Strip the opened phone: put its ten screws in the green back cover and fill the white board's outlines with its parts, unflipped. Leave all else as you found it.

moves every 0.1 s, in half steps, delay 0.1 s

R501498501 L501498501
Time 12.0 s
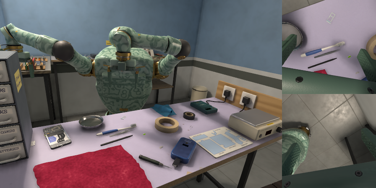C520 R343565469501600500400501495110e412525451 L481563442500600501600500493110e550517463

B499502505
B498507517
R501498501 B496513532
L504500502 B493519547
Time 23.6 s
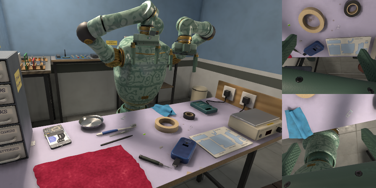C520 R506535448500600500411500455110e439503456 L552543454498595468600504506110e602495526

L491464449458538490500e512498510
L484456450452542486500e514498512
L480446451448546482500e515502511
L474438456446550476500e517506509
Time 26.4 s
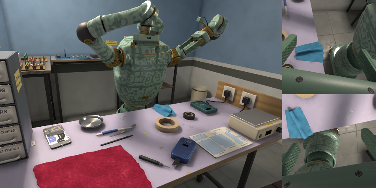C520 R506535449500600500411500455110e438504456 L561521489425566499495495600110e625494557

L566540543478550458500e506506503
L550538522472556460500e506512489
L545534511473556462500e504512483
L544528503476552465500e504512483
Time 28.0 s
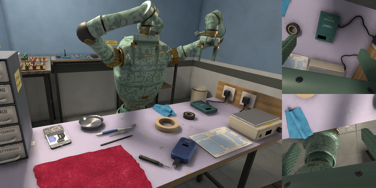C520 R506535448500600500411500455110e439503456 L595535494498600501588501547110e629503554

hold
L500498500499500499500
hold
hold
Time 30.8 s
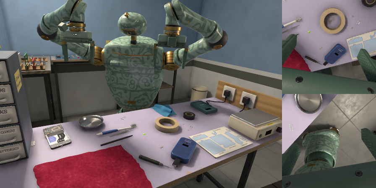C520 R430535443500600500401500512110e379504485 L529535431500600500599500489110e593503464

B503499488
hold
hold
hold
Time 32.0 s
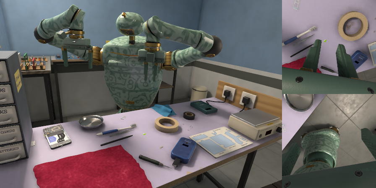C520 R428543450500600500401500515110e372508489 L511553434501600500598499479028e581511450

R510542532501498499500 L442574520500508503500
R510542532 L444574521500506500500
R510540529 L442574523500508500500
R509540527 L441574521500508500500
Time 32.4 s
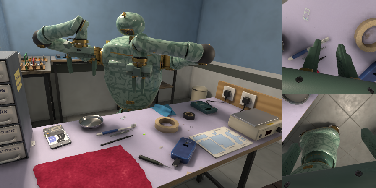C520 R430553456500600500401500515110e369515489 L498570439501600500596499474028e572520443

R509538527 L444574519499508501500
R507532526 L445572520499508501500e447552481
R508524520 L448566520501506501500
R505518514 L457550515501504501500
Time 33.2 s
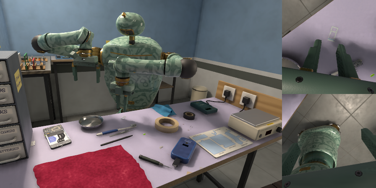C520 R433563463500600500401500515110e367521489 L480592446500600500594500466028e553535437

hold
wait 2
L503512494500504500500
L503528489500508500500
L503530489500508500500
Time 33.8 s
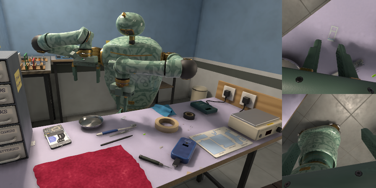C520 R433563463500600500401500515110e367521489 L481594445500600500593500464028e553536437

L503522492500506500500
L503512497500504500500
hold
hold
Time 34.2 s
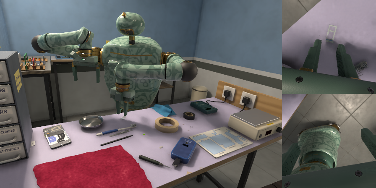C520 R433563463500600500401500515110e367521489 L481599443500600500592500460028e554538437

hold
L501506499
L502512496
L500510497
hold
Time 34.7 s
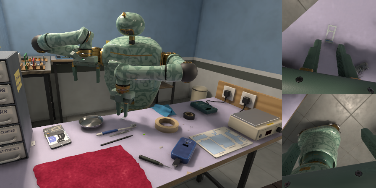C520 R433563463500600500401500515110e367521489 L481600442500600500592500460028e554539437

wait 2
L501500501
L501504501
L500508500
L500508500
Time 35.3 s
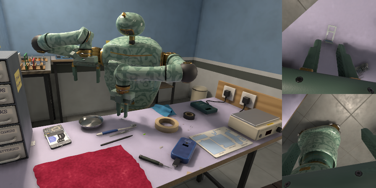C520 R433563463500600500401500515110e367521489 L481601442500600500592500460028e554540437

L499508501
L500506503
L501506501
L501508501
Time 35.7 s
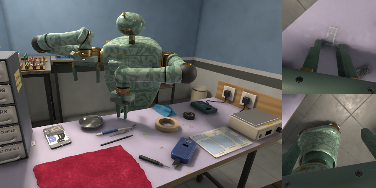C520 R433563463500600500401500515110e367521489 L481603443500600500592500460028e553541437

L500508500
L500508500
L501508501
L501508501
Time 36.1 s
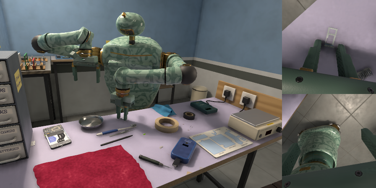C520 R433563463500600500401500515110e367521489 L481605442500600500592500460028e554542437

L501498501
hold
hold
hold
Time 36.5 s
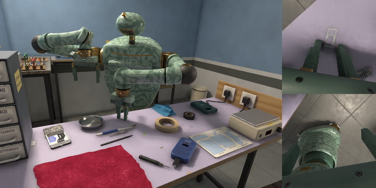C520 R433563463500600500401500515110e367521489 L481605442500600500592500460028e554542437

hold
L499500501
L499500501500500500494
hold
hold
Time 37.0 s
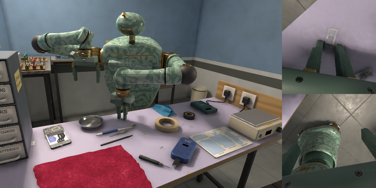C520 R433563463500600500401500515110e367521489 L481605442500600500592500460022e553542437

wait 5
L501500501500500500497
L501500501500500500496
hold
L500500500500500500497
hold
hold
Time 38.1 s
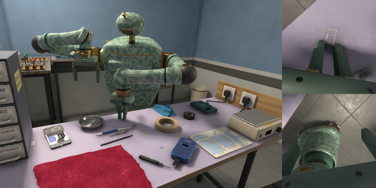C520 R433563463500600500401500515110e367521489 L481605442500600500592500460017e553542437

L506470500500486500500
L517442498500470500500
L541438495499450501496
L564452490500434500509
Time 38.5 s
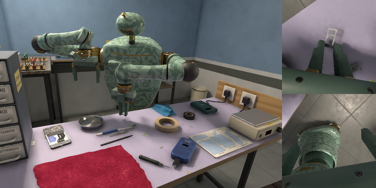C520 R432563463500600500401500515110e367521489 L484597442500600500597500475017e555538437

L581472485501428501500
L589492481500424500500
L593500483501424499500e585520528
L593500483501424499500
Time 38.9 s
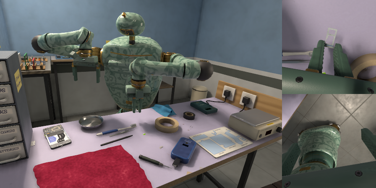C520 R433563463500600500401500515110e367521489 L502592438500600500595501531017e572537441

L593498483500424500500
L591498484500424500500
L591500484500424500500
L591500482500424500500
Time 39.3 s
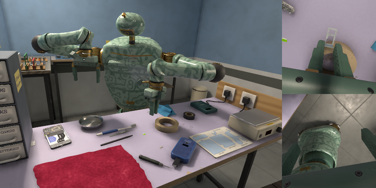C520 R433563463500600500401500515110e367521489 L522592434499600500563500578017e591541449

L591498482500424500500
L593500483500422500500
L593500483500424500500
L591498484501424499500
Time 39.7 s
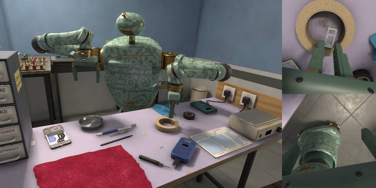C520 R433563463500600500401500515110e367521489 L542593429499600500509500600017e605542461

L591498484501424499500
L591498484499424499500
L593498483499424499500
L593500483500424500500
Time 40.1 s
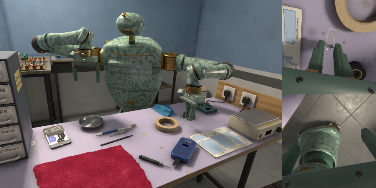C520 R433563463500600500401500515110e367521489 L562592425500600500452500588017e615542473

L590500483500424500500
L590498483500426500500
L591498484499426499500
L593498483499424499500
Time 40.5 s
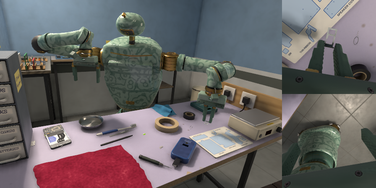C520 R433563463500600500401500515110e367521489 L582592421500600500412499547017e619542482

L591500484500424500500
L590500483500424500500
L584500486499426499500
L573502488499430499500
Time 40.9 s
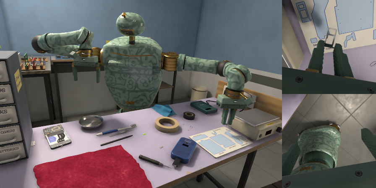C520 R433563463500600500401500515110e367521489 L602592417500600500400500490017e621542487

L550504492499444499500
L527506494500460500500
L511504498500480500500
hold
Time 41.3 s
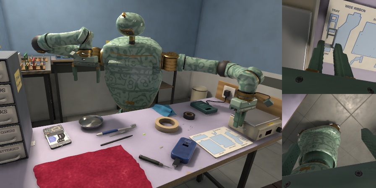C520 R433563463500600500401500515110e367521489 L611594415500600500411500454017e621542487

L500498500499500499500
hold
hold
L502518496
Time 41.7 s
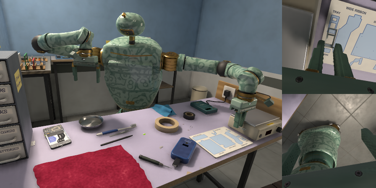C520 R433563463500600500401500515110e367521489 L612594415501600500412500453017e621542487

L505538490500502500500
L503542489499504501500
L502532490499504501500
L502516496
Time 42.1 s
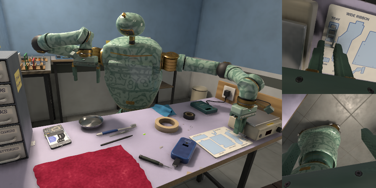C520 R433563463500600500401500515110e367521489 L612601413500600500411500455017e621544485

L501504499
hold
hold
L500500500
L500504500
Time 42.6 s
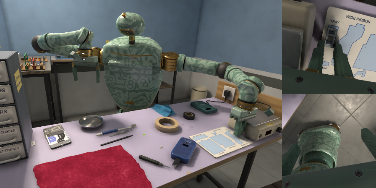C520 R433563463500600500401500515110e367521489 L612603412500600499411500455017e620544485

L499506501
L500506503
L501504501
L500504500
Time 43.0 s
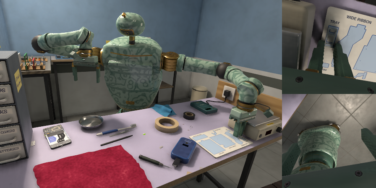C520 R433563463500600500401500515110e367521489 L612604412500600500411500455017e620545485

L500506500
L500500500
hold
hold
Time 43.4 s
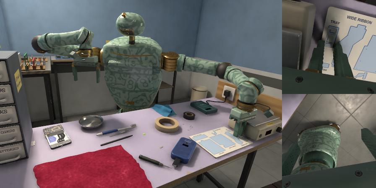C520 R433563463500600500401500515110e367521489 L612604412500600500411500455017e620545485

hold
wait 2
L500498500500500500510
L500498500500500500506
hold
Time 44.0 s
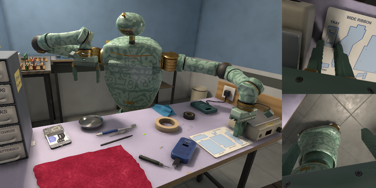C520 R433563463500600500401500515110e367521489 L612604412500600500411500455027e620545485

hold
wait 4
L490472498
L483444496
L484422501
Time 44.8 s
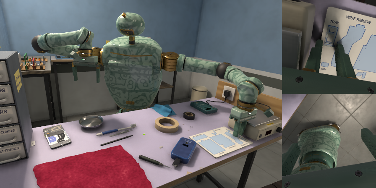C520 R433563463500600500401500515110e367521489 L612602412500600500411500455023e620544484

L491412508
L495424510
L497448508
L498474504
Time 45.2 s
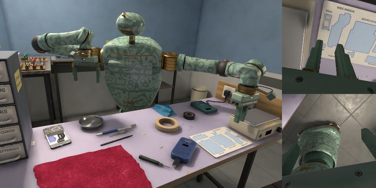C520 R433563463500600500401500515110e367521489 L609585412500600499411500455023e620541484

hold
hold
hold
B499500500
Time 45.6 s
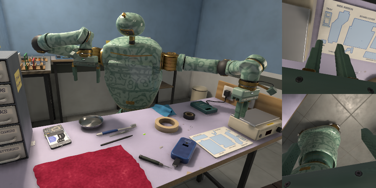C520 R433563463500600500401500515110e367521489 L609581413500600500411500455023e620540484

B490498499
B476496498
B462494496
B456493496
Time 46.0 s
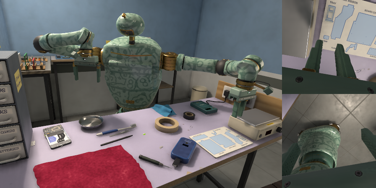C520 R432564470500600501401500515110e367522494 L608582419500600500410500456023e620540488

B458493496
B470495497
B486498499
hold
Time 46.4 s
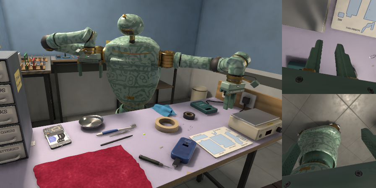C520 R431563488500600500401500516110e366521513 L607581435500600499410500457023e619540504

hold
hold
hold
hold
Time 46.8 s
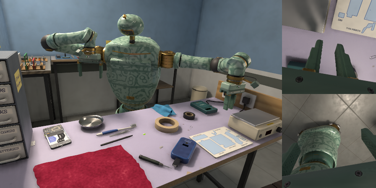C520 R431563487500600500401500516110e366521513 L607581434500600500410500457023e619540505

hold
L480494496500520500512
L459488491500544500500
L434490484500560500500
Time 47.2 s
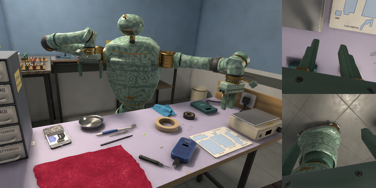C520 R431563487500600500401500516110e366521513 L604581433500600500406500466035e619540504

L416496479500570500500
L406498477500574500500
L406498477500574500500
L406500477501574501500
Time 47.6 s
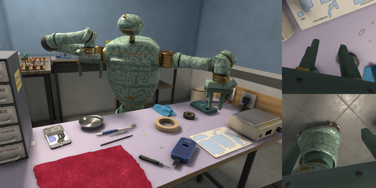C520 R431563487500600500401500516110e366521513 L586580429500600500402500519035e614540496

L406500477501574501500
L403498477499574501500
L403498477499574501500
L406498477500574500500
